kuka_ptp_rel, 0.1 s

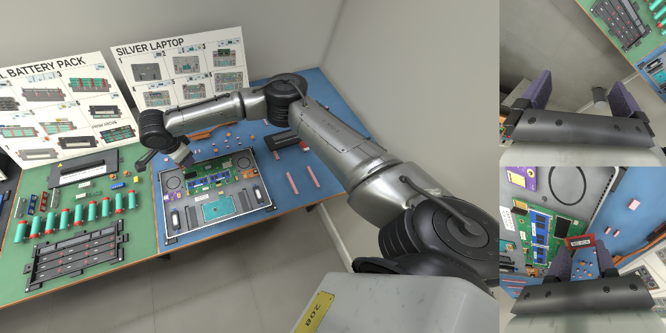R joints 79 27 -89 85 76 -92 -33, 577 -140 70, 0 -14 -99, 100 4 0, 41. L joints 125 60 -112 93 107 -98 31, 511 403 334, 0 0 -100, 0 -100 0, 94. Torso joints 301. Base. Head -48 62. Camera 203 -48 612, 31 -35 -88, -74 -67 0

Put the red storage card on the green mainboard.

R: PTP_REL {A1 0.02, A2 0.75, A3 -0.12, A4 1.42, A5 -0.20, A6 1.29, A7 -7.88}
R: GRIP(36.7)
